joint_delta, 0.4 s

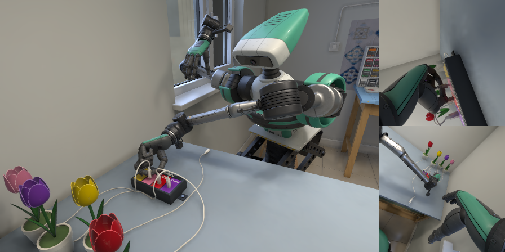R joints 145 64 -64 126 110 -101 53, 365 -163 296, 0 0 -100, 96 29 0, 96, tips 15 -12 123, 21 106 124, 4 106 125, -13 107 122, -28 104 102. L joints 124 7 -116 81 37 -78 37, 714 37 56, 49 74 -46, -85 53 -3, 1, tips 18 -35 105, 19 -57 107, 7 -45 63, -10 -43 56, -22 -42 51. Torso joints 105. Base. Camera 862 532 420, -48 -79 -38, -84 54 -6

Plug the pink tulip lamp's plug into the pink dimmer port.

R500499500499500500500500 L499500499500500501500499t502490496i502510494m500500500r500501500l500500500 B500500500
